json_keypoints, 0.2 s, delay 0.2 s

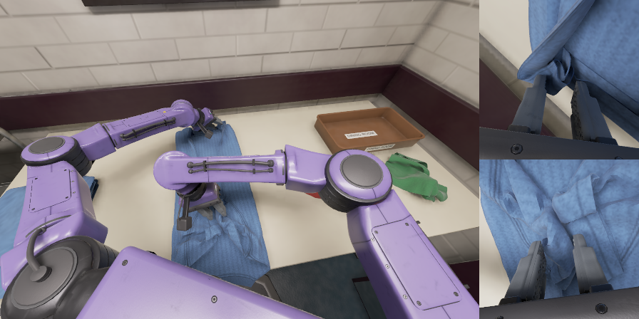R 287 145 60, 2 -34 -94, -44 84 -31, 32. L 677 304 41, 67 -26 -70, -36 71 -61, 30. Base. Head 17 52. Camera 123 22 555, 59 18 -78, 29 -96 0
{"right": {"points": [285.0, 186.2, 172.5, 298.2, 123.2, 67.8, 275.4, 167.4, 51.5]}, "left": {"points": [596.9, 335.1, 125.3, 667.6, 321.7, 26.0, 685.9, 286.1, 56.6]}, "base": [0.0, 0.0, 0.000], "head": [0.299, 0.899]}

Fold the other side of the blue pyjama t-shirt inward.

{"right": {"points": [282.0, 191.2, 204.8, 291.2, 139.0, 94.0, 267.9, 184.5, 83.0]}, "left": {"points": [575.1, 356.7, 149.8, 641.9, 347.3, 47.4, 661.0, 310.2, 75.6]}}
